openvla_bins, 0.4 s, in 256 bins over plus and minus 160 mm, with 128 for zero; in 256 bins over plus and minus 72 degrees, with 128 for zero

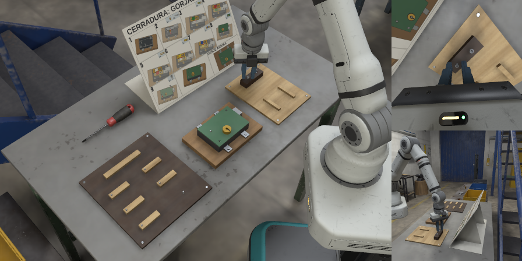R 181 -193 1538, 0 62 78, 100 -2 1, 20. Base. Camera 1124, 0 -62 -78

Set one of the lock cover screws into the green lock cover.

128 128 128 128 128 128 0 128 128 128
